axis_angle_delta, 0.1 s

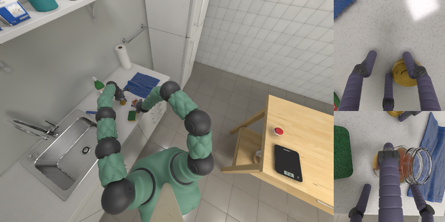R 654 46 44, 67 24 -71, 66 24 71, 85. L 785 161 18, 18 -7 -98, -78 -62 -10, 50. Camera 40 -22 914, 46 -17 -87, -34 -94 0

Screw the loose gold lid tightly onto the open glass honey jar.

left position: -0.7 0.3 -0.1; rotation: 0.20 0.98 0.00 1.6; gripper: 7.9
